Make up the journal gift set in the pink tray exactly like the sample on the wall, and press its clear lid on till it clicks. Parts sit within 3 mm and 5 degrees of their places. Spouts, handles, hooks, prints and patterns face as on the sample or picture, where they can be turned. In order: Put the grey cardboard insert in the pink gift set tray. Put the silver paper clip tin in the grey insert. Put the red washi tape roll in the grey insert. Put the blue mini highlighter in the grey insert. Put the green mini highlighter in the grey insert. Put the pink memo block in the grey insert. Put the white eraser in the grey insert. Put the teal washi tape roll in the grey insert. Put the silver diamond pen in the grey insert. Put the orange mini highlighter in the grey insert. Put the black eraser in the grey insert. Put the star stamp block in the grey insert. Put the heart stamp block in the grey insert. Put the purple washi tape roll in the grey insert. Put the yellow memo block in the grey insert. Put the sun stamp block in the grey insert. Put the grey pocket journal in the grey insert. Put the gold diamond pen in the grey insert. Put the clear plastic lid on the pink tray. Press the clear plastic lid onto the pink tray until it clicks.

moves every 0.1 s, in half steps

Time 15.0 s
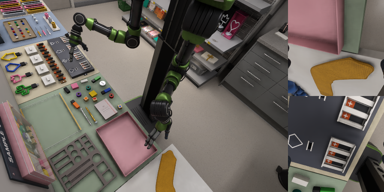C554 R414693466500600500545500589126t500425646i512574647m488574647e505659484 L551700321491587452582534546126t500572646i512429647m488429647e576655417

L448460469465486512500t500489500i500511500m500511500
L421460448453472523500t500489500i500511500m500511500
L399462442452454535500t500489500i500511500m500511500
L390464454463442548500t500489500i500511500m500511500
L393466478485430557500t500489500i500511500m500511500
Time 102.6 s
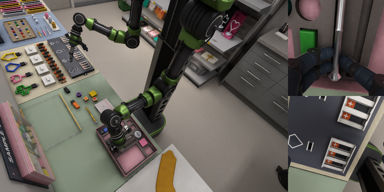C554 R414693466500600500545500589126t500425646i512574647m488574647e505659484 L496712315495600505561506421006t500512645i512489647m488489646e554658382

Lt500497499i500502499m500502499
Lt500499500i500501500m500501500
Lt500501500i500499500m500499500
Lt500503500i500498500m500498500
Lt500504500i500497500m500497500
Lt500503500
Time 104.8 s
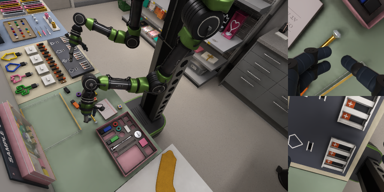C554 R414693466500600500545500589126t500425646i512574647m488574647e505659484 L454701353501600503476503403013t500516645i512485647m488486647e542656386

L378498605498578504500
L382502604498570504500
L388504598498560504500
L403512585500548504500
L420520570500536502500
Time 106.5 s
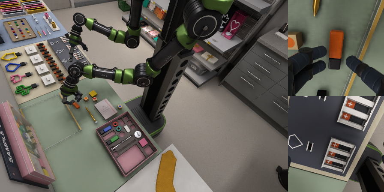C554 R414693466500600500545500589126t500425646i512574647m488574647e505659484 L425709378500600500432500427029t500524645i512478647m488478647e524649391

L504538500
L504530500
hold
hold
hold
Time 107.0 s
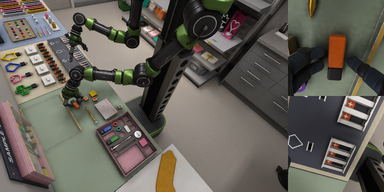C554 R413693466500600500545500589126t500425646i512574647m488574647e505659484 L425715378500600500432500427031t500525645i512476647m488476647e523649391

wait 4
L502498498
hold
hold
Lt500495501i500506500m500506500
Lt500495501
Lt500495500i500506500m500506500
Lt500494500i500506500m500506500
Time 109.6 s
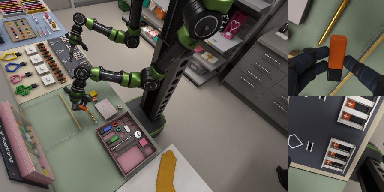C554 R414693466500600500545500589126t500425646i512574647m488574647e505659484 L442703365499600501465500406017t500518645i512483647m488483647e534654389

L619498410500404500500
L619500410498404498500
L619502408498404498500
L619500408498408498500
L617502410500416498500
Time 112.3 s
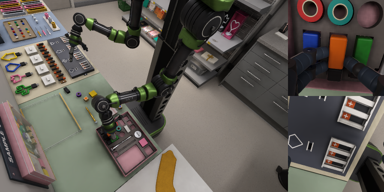C554 R414693466500600500545500589126t500425646i512574647m488574647e505659484 L484712331499600501563501422017t500518645i512483647m488483647e551658384

Lt500496499i500504499m500504499
Lt500500501i500501500m500501500
Lt500501500i500498500m500498500
Lt500502500i500497500m500497500
Lt500502499
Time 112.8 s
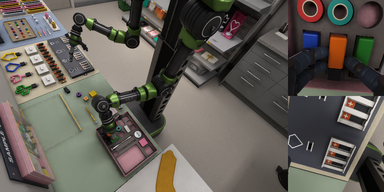C554 R414693466500600500545500589126t500425646i512574647m488574647e505659484 L484712331499600501563501422021t500520646i512481647m488481647e551658384

hold
hold
hold
L502492500t500501500
L502478500
L502464500i500499500
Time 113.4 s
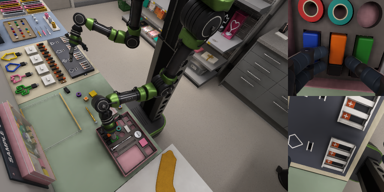C554 R414693466500600500545500589126t500425646i512574647m488574647e505659484 L484712331499600501563501422024t500521645i512480647m488480647e551658384

L502452500
L502452502
L502458502
L502472500
hold
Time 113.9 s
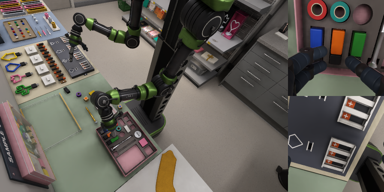C554 R414693466500600500545500589126t500425646i512574647m488574647e505659484 L484703331499600501563501422025t500522645i512479647m488480647e550658384

hold
hold
hold
L487494515t500502501i500498500m500497500
L468492530500502500500
L437492557500512500500t500502500i500498499
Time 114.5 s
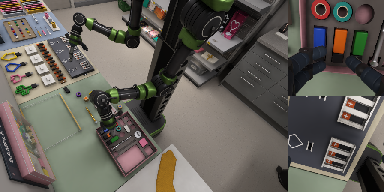C554 R414693466500600500545500589126t500425646i512574647m488574647e505659484 L483702332499600501563501422027t500522646i512479647m488479647e549657384

L411494579500526500500
L392496598500542500500
L382496608500554500500
L380498611502564500500
L378498611502572500500
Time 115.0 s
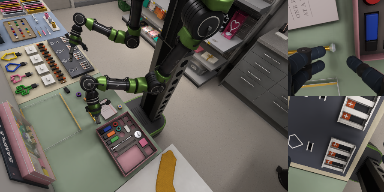C554 R414693466500600500545500589126t500425646i512574647m488574647e505659484 L462701352500600500538501408029t500524645i512477646m488477647e539655386

L380498611502578502500
L380498609500582502500
L380498609500584502500
L378498609500584502500
L378498611500580502500
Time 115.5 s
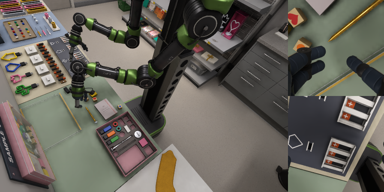C554 R414693466500600500545500589126t500425646i512574647m488574647e505659484 L437701374501600501483501401029t500524645i512477646m488477647e526651392

L378498609500576502500
L382500608500570502500
L386502602500562502500
L401510589502548502500
L420518572502536502500
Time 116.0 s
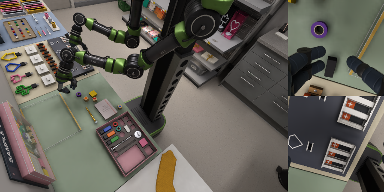C554 R413693466500600500545500589126t500425646i512574647m488574647e505659484 L413702396501600500440500420029t500524645i512477646m488477647e509640399

L445524551
L464526530
L483518515
hold
hold
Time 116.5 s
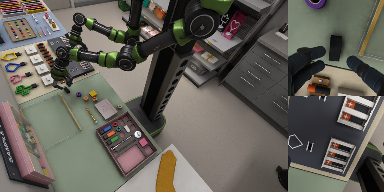C554 R413693466500600500545500589126t500425646i512574647m488574647e505659484 L405706404501600500433501426029t500524645i512477646m488477647e501633402

hold
hold
L504510498500502502500
L506524498
L508538498
L508542500
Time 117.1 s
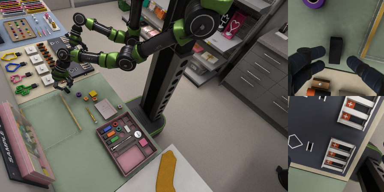C554 R414693466500600500545500589126t500425646i512574647m488574647e505659484 L405708404500600500432500426029t500524645i512477646m488477647e501633402

L506536500
L504528500
L502516500
hold
hold
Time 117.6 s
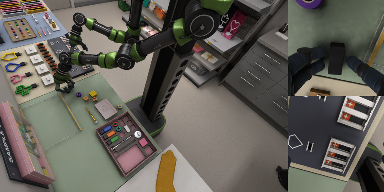C554 R413693466500600500545500589126t500425646i512574647m488574647e505659484 L406715404500600500432500427029t500524645i512477646m488477647e499631403

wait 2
Lt500495500i500504500m500506500
hold
Lt500495500i500504500m500506500
Lt500495500i500504500m500506500
Lt500495500i500504500m500506500
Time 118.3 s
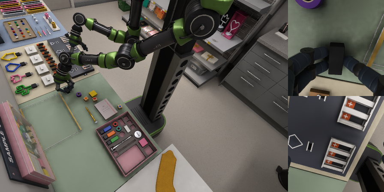C554 R413693466500600500545500589126t500425646i512574647m488574647e505659484 L406715404500600500432500427018t500518645i512482646m488483647e499631403

Lt500501500i500504500m500501499
Lt500498499i500501500m500503499
Lt500494498i500502499m500505498
Lt500490497i500504499m500507498
Li500505498m500508497
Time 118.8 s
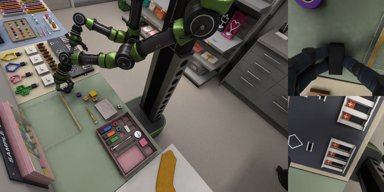C554 R413693466500600500545500589126t500425646i512574647m488574647e505659484 L406715404500600500432500427016t500517645i512483647m488484647e499631403

L504488500t500491497i500506498
L504468500m500509497
L514444493
L535426482500502500500
L570432466500504500500
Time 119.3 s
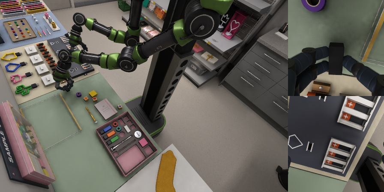C554 R413693466500600500545500589126t500425646i512574647m488574647e505659484 L407708403499600500432500427015t500516645i512483646m488485647e504636402

L605454448
L630478435500506500500
L642492428500506500500
L646496426498508498500
L646498424498508498500
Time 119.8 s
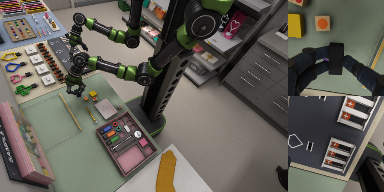C554 R414693466500600500545500589126t500425646i512574647m488574647e505659484 L431703390499600500429499429015t500516645i512483646m488485647e530652395

L646498424498508498500
L646500426500508498500
L646500426500508498500
L644500426500508500500
L644498426500508500500
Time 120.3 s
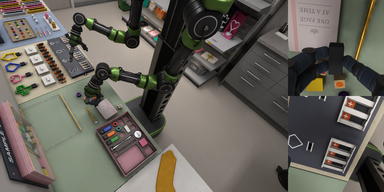C554 R414693466500600500545500589126t500425646i512574647m488574647e505659484 L460703374500600500425500434015t500516645i512483646m488485647e559659391

L644498428500508500500
L642498430
L640500432498506498500
L628502437
L611504444498504500500
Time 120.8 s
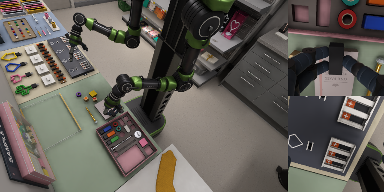C554 R414693466500600500545500589126t500425646i512574647m488574647e505659484 L485703361500600500422500437015t500516645i512483646m488485647e583657398

L587506457
L562510469
L537510482
hold
L508502496
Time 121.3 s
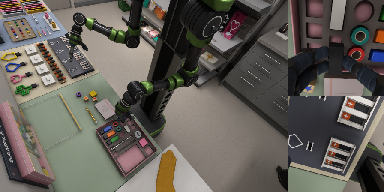C554 R414693466500600500545500589126t500425646i512574647m488574647e505659484 L500704353499600500422499438015t500516645i512483646m488485647e590655405

L504500500
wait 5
L502500502
hold
hold
L502500500
hold
hold
L500512500502502498500
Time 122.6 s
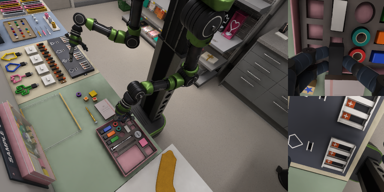C554 R414693466500600500545500589126t500425646i512574647m488574647e505659484 L500705353500600500422499438015t500516645i512483646m488485647e590655405

L500524502502504496500
L500532502502506496500
L502534502502504498500t500492497i500507497m500508498
L502530500
L502524500
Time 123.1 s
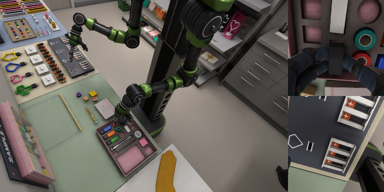C554 R414693466500600500545500589126t500425646i512574647m488574647e505659484 L500711353502600501420502440015t500517645i512484646m488485647e589655405

L502516500
hold
hold
hold
Lt500494498i500505499m500506498
Lt500498499i500502499m500502499
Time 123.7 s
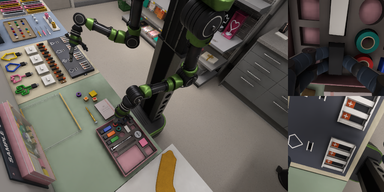C554 R414693466500600500545500589126t500425646i512574647m488574647e505659484 L500713353502600501420502440015t500517645i512483646m488485647e589655405

Lt500501500i500499500m500499500
Lt500502500i500498500m500498500
Lt500503500i500497500m500497500
hold
L502496500i500499500
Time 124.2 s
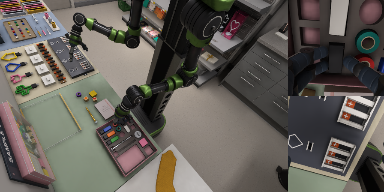C554 R414693466500600500545500589126t500425646i512574647m488574647e505659484 L500713353502600501420502440021t500519645i512480646m488482647e589655405

L502480500i500502500
L500460504m500498500
L495440526500506500500i500501500
L489434555498516502500
L483450589498526502500i500499500
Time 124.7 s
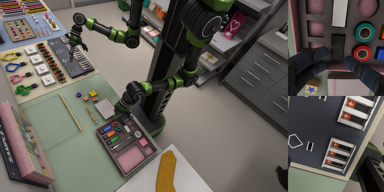C554 R414693466500600500545500589126t500425646i512574647m488574647e505659484 L499705356501600501418502442022t500520645i512482646m488480647e590655404

L482474611498530502500m500500499
L482496611500528502500
L483510597500522502500
L488516571
L491518548
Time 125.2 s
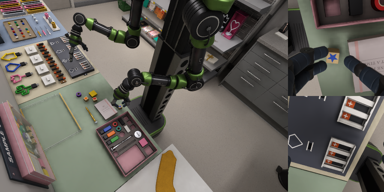C554 R414693466500600500545500589126t500425646i512574647m488574647e505659484 L496703376500600499410500457022t500520645i512481646m488480646e597653396

L497514526
hold
hold
hold
hold
L502518502502504500500t500506500i500494500m500495500
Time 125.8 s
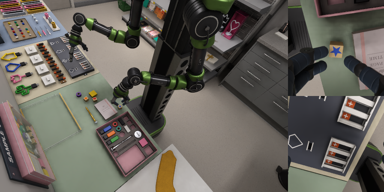C554 R414693466500600500545500589126t500425646i512574647m488574647e505659484 L495705379500600500409500458022t500520645i512481646m488480646e597653394

L502538502502506500500
L502548502
L502546502
L502530502
hold
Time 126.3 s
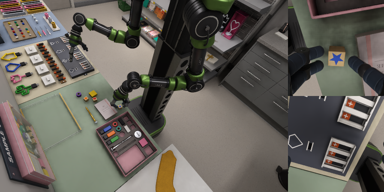C554 R414693466500600500545500589126t500425646i512574647m488574647e505659484 L495713380500600501408501460034t500526645i512475646m488475646e597653395

hold
hold
hold
Lt500496500i500504500m500504500
hold
Lt500496500i500504500m500504500
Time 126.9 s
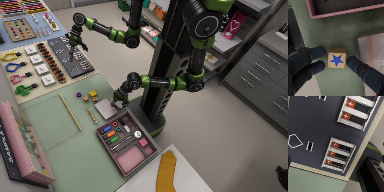C554 R414693466500600500545500589126t500425646i512574647m488574647e505659484 L495713380500600500408500460027t500523645i512478646m488478646e597653395

Lt500496500i500504500m500504500
Lt500496500i500504500m500504500
Lt500496500i500504500m500504500
Lt500501500i500501500m500504500
Lt500498499i500501499m500501499
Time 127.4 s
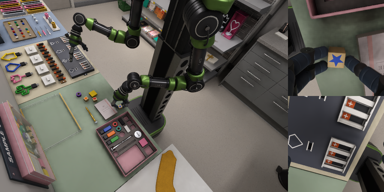C554 R414693466500600500545500589126t500425646i512574647m488574647e505659484 L495713380500600500408500460022t500521646i512481647m488482647e597653395

Lt500494498i500504499m500503499
Lt500490497i500506498m500505498
L502488500
L502468500i500506498m500506498
L504448494500486500500
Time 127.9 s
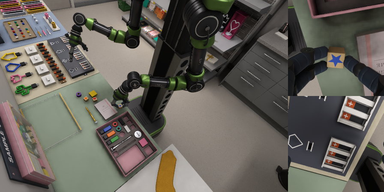C554 R414693466500600500545500589126t500425646i512574647m488574647e505659484 L495712380500600500408500460020t500518645i512481646m488482646e597653395

L511436487500462500500
L517440477500436500500
L524456467500416500500
L528474462500406500500
L528488458498402500500
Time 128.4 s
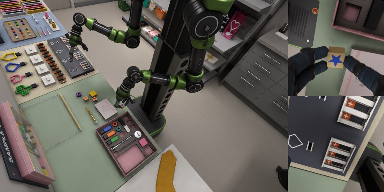C554 R414693466500600500545500589126t500425646i512574647m488574647e505659484 L498702375500600501432501426020t500518645i512481646m488482646e596654394

L528494458498402500500
L528498460498402500500
L526498461498402500500
L528500462498402500500
L528500460498402500500
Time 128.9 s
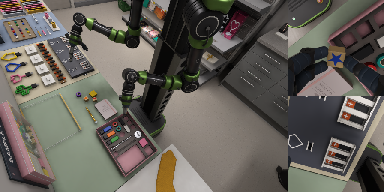C554 R414693466500600500545500589126t500425646i512574647m488574647e505659484 L504701366499600500502500400019t500518645i512482646m488482646e590655395

L531500456500402500500
L533502454500406502500
L537504450498412504500t500494498i500505499
L535506454498432502500t500496499i500504499m500505499
L530510460500458498500
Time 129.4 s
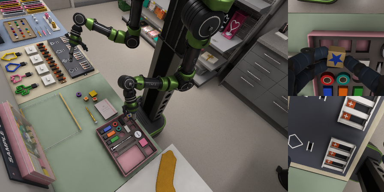C554 R414693466500600500545500589126t500425646i512574647m488574647e505659484 L510702356497600499558501419020t500519645i512482646m488482646e583657397

L522510473502480494500
hold
L506502494
hold
hold
hold
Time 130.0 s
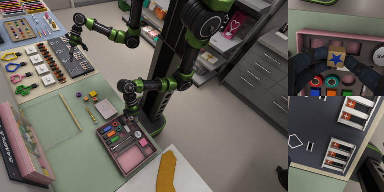C554 R414693466500600500545500589126t500425646i512574647m488574647e505659484 L512703353500600500563500422020t500519645i512482646m488482647e581657398

L498514500502500500500
L496530500504500500500
L496540500
L500540500
L502534500
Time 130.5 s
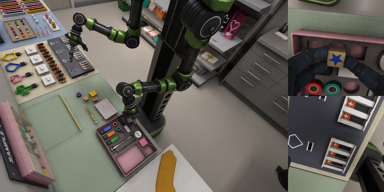C554 R414693466500600500545500589126t500425646i512574647m488574647e505659484 L511709353500600502563501422020t500519645i512482646m488482647e580657398

L502528500
L502518500500500502500
L502510500
hold
hold
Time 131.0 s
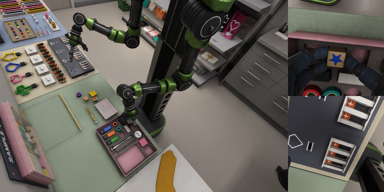C554 R414693466500600500545500589126t500425646i512574647m488574647e505659484 L511712353499600502563502422020t500519645i512482646m488482647e581657398

hold
Lt500496499i500503500m500504499
Lt500499500i500501500m500501500
Lt500501500i500499500m500499500
Lt500502500i500498500m500498500
Lt500502500i500498500m500498500
hold
L502496500t500501500m500499500
L502478500t500501500
L498456504500504500500
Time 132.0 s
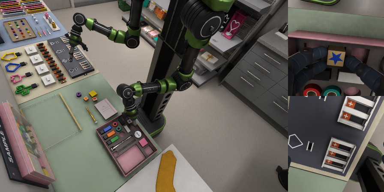C554 R414693466500600500545500589126t500425646i512574647m488574647e505659484 L511711353499600502563502422026t500522646i512479647m488479647e581657398

L475438519500522500500
L446436535500544500500i500499500
L417452551500570500500
L400472563500586500500
L394490566500596500500
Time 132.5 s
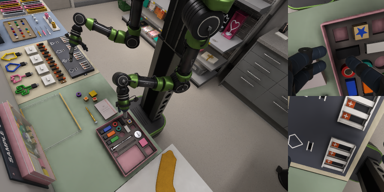C554 R414693466500600500545500589126t500425646i512574647m488574647e505659484 L498701361500600501528501404026t500522646i512478647m488479647e577658394

L398496566500598500500
L400500563500600502500
L404500563500600502500
L402500563500602502500
L400498563500600504500
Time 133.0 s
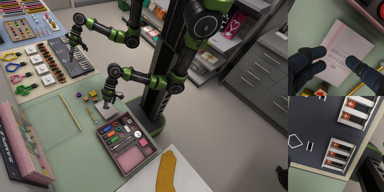C554 R414693466500600500545500589126t500425646i512574647m488574647e505659484 L478701374502600500459501409026t500522646i512478647m488479647e570659392

L396500564500598504500
L394502566502592504500
L400508563502578502500
L413512553502560502500
L436516540502538502500
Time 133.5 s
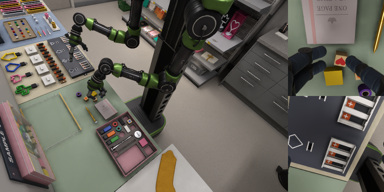C554 R413693466500600500545500589126t500425646i512574647m488574647e505659484 L458702387501600500417501444026t500522646i512478647m488479647e558659392

L456518528
L477514515
hold
L500502502500500502500
hold
